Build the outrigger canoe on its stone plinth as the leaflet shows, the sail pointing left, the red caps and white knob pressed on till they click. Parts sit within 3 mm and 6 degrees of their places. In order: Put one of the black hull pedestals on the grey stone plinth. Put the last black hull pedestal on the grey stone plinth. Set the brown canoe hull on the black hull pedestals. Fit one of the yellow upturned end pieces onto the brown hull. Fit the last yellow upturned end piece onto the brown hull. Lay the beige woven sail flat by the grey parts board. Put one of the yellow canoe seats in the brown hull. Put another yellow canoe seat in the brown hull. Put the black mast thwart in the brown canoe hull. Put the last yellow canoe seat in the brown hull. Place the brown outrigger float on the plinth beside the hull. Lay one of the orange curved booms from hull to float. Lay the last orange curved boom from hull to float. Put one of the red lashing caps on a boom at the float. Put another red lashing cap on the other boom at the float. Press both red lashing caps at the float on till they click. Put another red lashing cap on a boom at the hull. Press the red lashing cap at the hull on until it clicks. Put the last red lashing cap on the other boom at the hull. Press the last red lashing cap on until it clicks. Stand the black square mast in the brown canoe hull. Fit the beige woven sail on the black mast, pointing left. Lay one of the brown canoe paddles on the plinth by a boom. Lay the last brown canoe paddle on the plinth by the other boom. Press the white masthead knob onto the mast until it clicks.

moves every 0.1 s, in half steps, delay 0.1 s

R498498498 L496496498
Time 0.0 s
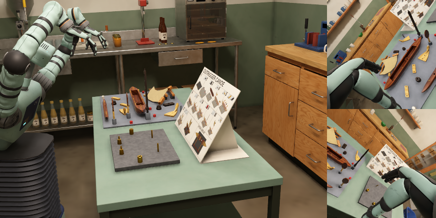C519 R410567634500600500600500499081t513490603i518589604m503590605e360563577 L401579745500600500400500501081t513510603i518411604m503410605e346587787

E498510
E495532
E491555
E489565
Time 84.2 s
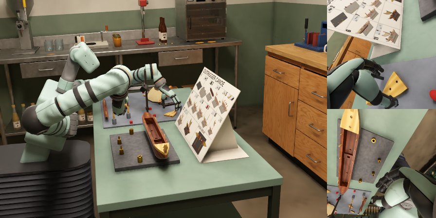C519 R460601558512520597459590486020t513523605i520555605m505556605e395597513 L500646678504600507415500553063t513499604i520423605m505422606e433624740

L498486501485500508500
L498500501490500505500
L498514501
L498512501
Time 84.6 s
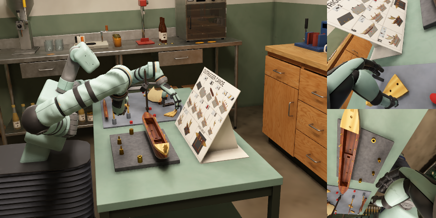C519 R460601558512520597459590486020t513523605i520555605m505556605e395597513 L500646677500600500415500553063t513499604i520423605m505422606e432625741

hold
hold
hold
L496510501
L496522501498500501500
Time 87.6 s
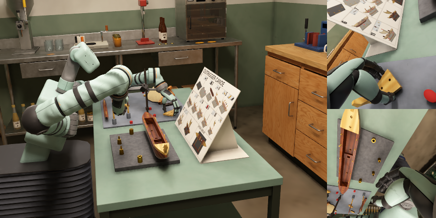C519 R460601558512520597459590486020t513523605i520555605m505556605e395597513 L500652677499600499415500553042t513490605i520433605m505437605e432629742

L498476499
L498478501
L497484503
hold
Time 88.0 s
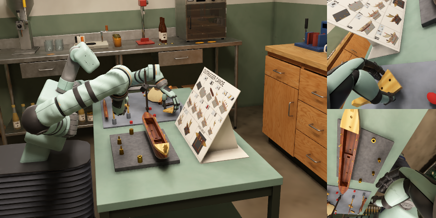C519 R460601558512520597459590486020t513523605i520555605m505556605e395597513 L500648677499600499415500553042t513490605i520433606m505437605e432627741

hold
hold
L498476501
L498452501t501490499i499505499m500505499
L496426501501498498500t501491499
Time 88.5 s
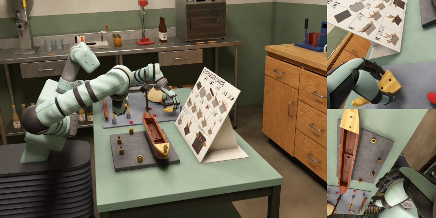C519 R460601558512520597459590486020t513523605i520555605m505556605e395597513 L500645677499600499415500553042t513490605i520433606m505437605e433624741

L494408498501496498500m500504499
L491400495500490500500i500504499
L490398493500484500500t500491499
L486400485500480500500i500504500
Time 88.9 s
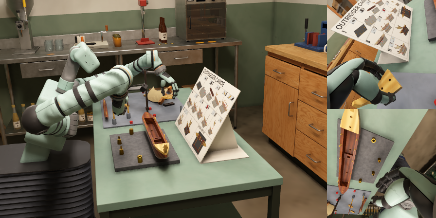C519 R460601558512520597459590486020t513523605i520555605m505556605e395597513 L499625677500600500412500548043t513490605i520433605m505437605e433610737

L483406474500476500500
L476416460501474498500
L470426445501474498500t500492500
L464444431499476498500
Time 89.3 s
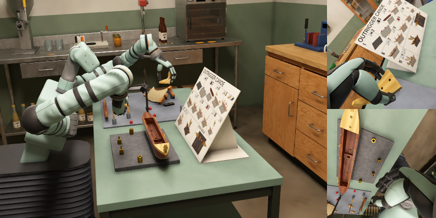C519 R460601558512520597459590486020t513523605i520555605m505556605e395597513 L496608671500600500406500533043t513490604i520433605m505437605e433598731

L461462420499476498500
L461476413500478500500
L459488413498480499500
L455508418498482499500
